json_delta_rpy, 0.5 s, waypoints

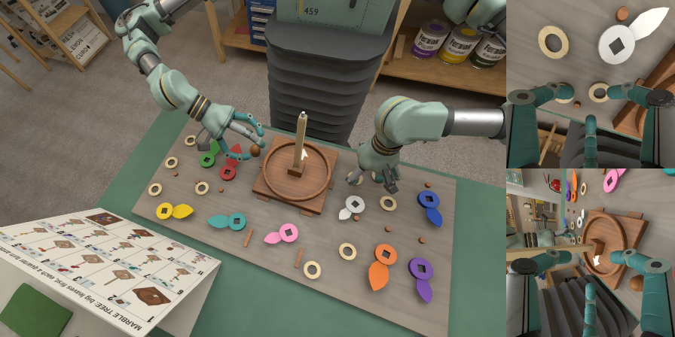R 426 -79 149, -1 83 -56, -33 -53 -78, 63, tips 0 -40 143, 34 20 141, -34 20 142. L 365 208 48, 0 0 -100, 82 -58 0, 52, tips 0 34 136, 30 -17 136, -30 -17 135. Base. Camera 734 94 684, -40 -25 -88, -37 92 -10

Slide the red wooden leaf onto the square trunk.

{"right": {"position": {"x": 27.9, "y": -78.0, "z": -64.7}, "rotation": {"roll": -45.8, "pitch": 14.2, "yaw": -54.6}, "grip": 0.45, "thumb": {"thumb_x": 0.0, "thumb_y": -0.1, "thumb_z": -1.0}, "index": {"index_x": 0.3, "index_y": 0.2, "index_z": 0.1}, "middle": {"middle_x": -0.2, "middle_y": 0.0, "middle_z": 0.1}}, "left": {"position": {"x": -0.1, "y": -0.1, "z": 0.3}, "thumb": {"thumb_x": 0.0, "thumb_y": -0.1, "thumb_z": 0.0}, "index": {"index_x": -0.2, "index_y": 0.5, "index_z": 0.2}, "middle": {"middle_x": -0.3, "middle_y": -0.1, "middle_z": 0.1}}, "base": {"forward": 0.0, "left": 0.1, "turn_left": 0.0}}
